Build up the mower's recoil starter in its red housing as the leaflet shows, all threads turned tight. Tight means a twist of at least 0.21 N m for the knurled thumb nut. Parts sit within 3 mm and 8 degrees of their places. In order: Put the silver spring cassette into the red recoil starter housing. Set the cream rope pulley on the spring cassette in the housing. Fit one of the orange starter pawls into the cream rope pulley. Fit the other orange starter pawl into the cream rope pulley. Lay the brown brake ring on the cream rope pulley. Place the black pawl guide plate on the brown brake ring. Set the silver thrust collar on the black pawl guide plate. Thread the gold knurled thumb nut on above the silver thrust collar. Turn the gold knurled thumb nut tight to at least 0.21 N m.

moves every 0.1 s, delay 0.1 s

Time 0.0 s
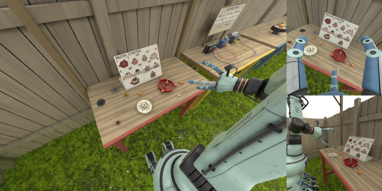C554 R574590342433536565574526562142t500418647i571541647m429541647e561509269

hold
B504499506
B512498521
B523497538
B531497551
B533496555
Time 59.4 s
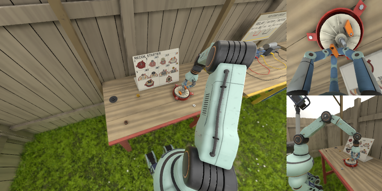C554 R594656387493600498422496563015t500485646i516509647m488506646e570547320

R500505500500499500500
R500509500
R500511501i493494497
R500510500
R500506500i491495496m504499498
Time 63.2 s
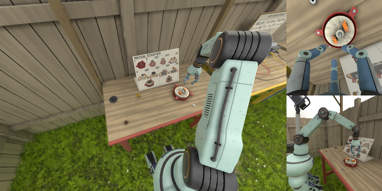C554 R594640386500600500423500564063t500459652i534519651m466520651e567538314

Rt500477495
Rt500488496m491505496
Rt500494498
hold
Rt500501500i501500500
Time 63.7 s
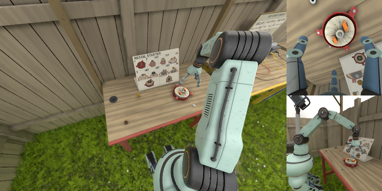C554 R594640386500600500423500564142t500417647i570541647m430540647e567538314

R492501495501500500500t500514500i490494500m511494500
R479503486504499499500
R465505477507498498500t500511500i491495500m510495500
R456507470509498497500t500507500i491495500m509495500
R451508467509498497500t500505500i491494500m510494500
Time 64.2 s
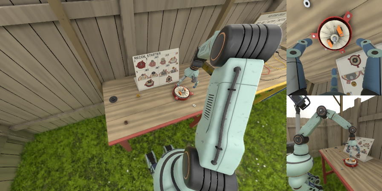C554 R586641381502600506422498562122t500431647i560535647m440534647e562531309

R450508466509498499500t500505500i491495500m510494500
R450509466509498500500t500506500i491495500m509494500
R450509466509498501500t500507500i491495500m510494500
R449509466509497502500t500508500i491495500m510494500
R450508467507497503500t500508500i490494499m510494496
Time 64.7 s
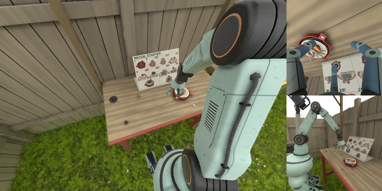C554 R558646363504597524419489558094t500440647i547527647m455526647e549519293

R450509467504497504500t500509500i490494494m510494491
R449509467501497505500t500508500i490494490m511494487
R448508468498496505500t500510498i489494488m510495490
R448508468495496505500t500512492i491495491m503498494
R447509468494497505500t500512489i497498495m503498498
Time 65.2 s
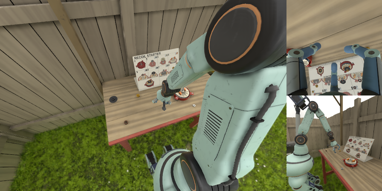C554 R531651346496595531417479552059t500454646i530517637m472516635e541515285

R447509467494497505500t500512488i498498498m502499499
R446509467494497504500t500508496i498499499
R446509467494497504500t500500503i494497498m504498498
R446509467494496504500t500497503i499499500m501499500
R447509466495496504500t500501497i500500501
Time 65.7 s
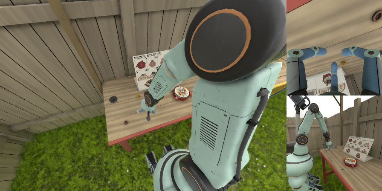C554 R504655328487597521416478550041t500469636i524514632m476514632e532516284

R449509466495497503500t500504495
R452509469495497503500
R458508473t500501498i498499499m502499499
R468507479497498502500t500501500i501500500m500500501
R479505485t500501500m499501500
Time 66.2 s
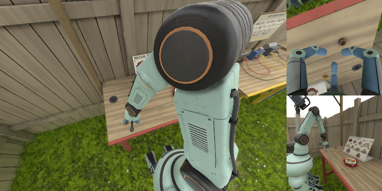C554 R479659312481597513415477547039t500471633i524514633m476513632e520519283

R491503493i501501500
R497501498
hold
hold
R497511504501493498500
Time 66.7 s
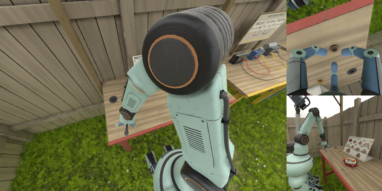C554 R473660308480597511414477546040t500472633i524514632m475514632e517521283

R494521509501486495500
R492525510497485489500
R492523508493487484500
R495520505494491487500
R498517503497496492500
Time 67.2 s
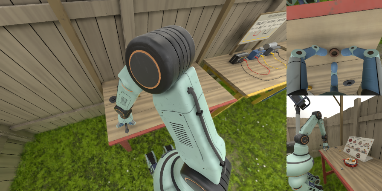C554 R471670311493600503404493528040t500472633i524514632m475514632e507529290

R500510501
hold
hold
Rt500505501i497498501m503498501
hold
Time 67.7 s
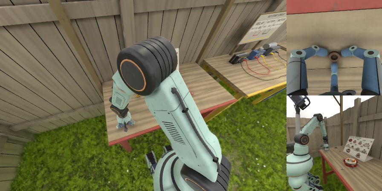C554 R471674312500600500403500525040t500472632i524514632m475514632e503534292

Ri497498501m504498501
Rt500502500i496497500m504498500
Rt500502500m504498500
Ri496498500m504498500
Rt500502501i497498501m503498501
